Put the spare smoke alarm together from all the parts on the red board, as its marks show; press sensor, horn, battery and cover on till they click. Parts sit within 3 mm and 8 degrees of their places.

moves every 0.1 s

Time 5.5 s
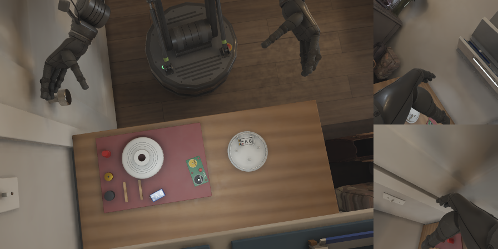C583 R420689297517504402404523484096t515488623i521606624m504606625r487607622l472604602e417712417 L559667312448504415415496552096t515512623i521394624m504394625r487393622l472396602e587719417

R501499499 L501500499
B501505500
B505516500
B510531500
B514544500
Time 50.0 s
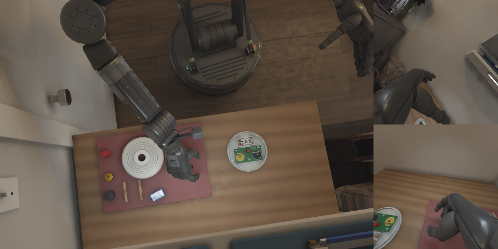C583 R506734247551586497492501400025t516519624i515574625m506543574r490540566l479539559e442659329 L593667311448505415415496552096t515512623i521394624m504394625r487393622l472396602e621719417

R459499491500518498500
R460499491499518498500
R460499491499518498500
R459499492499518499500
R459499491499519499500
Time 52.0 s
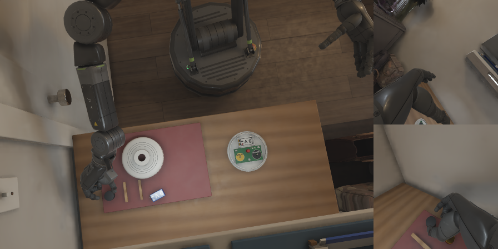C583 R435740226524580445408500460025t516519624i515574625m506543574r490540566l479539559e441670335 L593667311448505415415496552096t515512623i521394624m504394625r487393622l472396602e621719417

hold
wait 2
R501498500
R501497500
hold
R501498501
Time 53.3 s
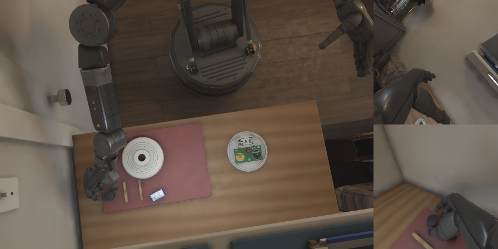C583 R435743225524579444408500461025t516519624i515574625m506543574r490540566l479539559e443672334 L593667311448505415415496552096t515512623i521394624m504394625r487393622l472396602e621719417

R502508498
R502507499
R501504500
hold
R500499501
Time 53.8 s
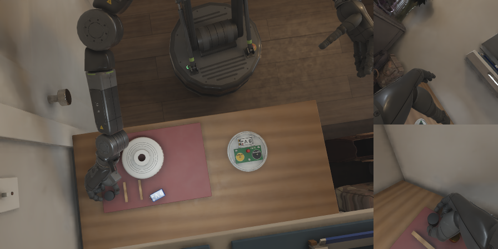C583 R436746224524579444408500461025t516519624i515574625m506543574r490540566l479539559e447675332 L593667311448505415415496552096t515512623i521394624m504394625r487393622l472396602e621719417

hold
Rt500503500i500498500
Rt500505500i500495500
R501499501
Rt500504500i500495500
Rt500504500i500495500
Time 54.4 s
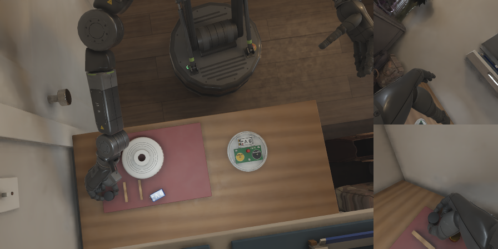C583 R436746224524579444408500461017t516524624i515569625m506543574r490540566l479539559e447675332 L593667311448505415415496552096t515512623i521394624m504394625r487393622l472396602e621719417

Rt499503500
Rt499500500i500499500
Rt500505499i501495499m500500499r500500499l500501499
R501496501t501509498i501491498m500500497r500500497l501500497
R502487501
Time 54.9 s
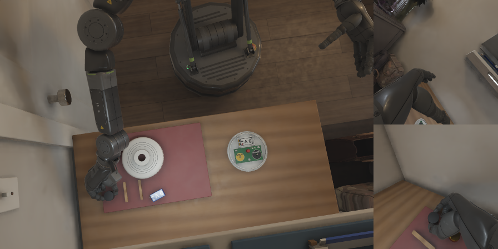C583 R436746224524579444408500461014t515526624i516567625m506543572r490540564l479539557e447675332 L593667311448505415415496552096t515512623i521394624m504394625r487393622l472396602e621719417

R505477502t501510498i501489498m500500497r500500497l501501497e485485503
R516472505500499500500t501510498m500500497r500500497l501500497e481481505
R531472509500497500500t501511497i501489497m500500497
R543479512500495500500t501512497m500500497r500500497l500500498
R549486514500495500500m500500497r500500497l500500498
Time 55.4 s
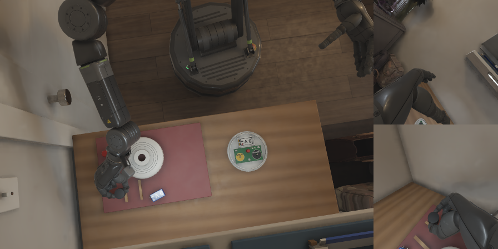C583 R447734227525579445409500458013t515527624i515566625m506544568r491540561l480539554e439667335 L593667311448505415415496552096t515512623i521394624m504394625r487393622l472396602e621719417

R553494515500495500500m500500497
R554497514500495500500m500500497r499501497l500501498e504501498
R554499514500494500500e507502495
R553498514500494500500m500501498e509504494
R554500515500494500500e512507493
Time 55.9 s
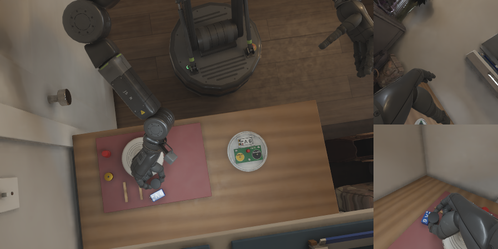C583 R478733236531579448414500449013t515527624i515566625m506544564r490541557l479540551e441669334 L593668311448505415415496552096t515512623i521394624m504394625r487393622l472396602e621719417

R554499515500495500500r500501499l500501500e514507493
R554499515500495500500e516507492
R554499515500495500500e519508491
R554499514500494500500e520508491
R554499514500494500500e522508491
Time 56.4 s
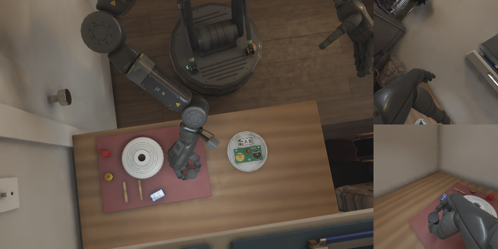C583 R506733243536579451420499440014t515527624i515566625m506545563r490542556l478541551e450673330 L593668311448505415415496552096t515512623i521394624m504394625r487393622l472396602e621719417

R554499515500494500500e525509490
R553498515500495500500e527508491
R555499515500495500500e530508491
R554498514500495499500e532508492
R553500514500495500500e533509493
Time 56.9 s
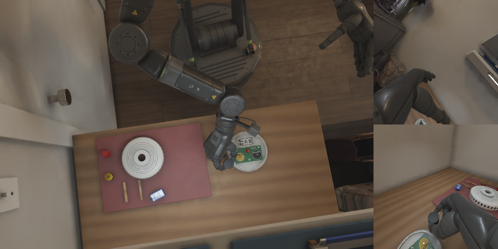C583 R534733251541579455425500433014t515527624i515566625m506545563r490542556l478541551e465677325 L593667311448505415415496552096t515512623i521394624m504394625r487393622l472396602e621719417

R551502514500495500500e534508494
R550506514500494500500e535509496
R545509513500495500500e534509499
R533514510500497500500e528509501
R520516506500498500500
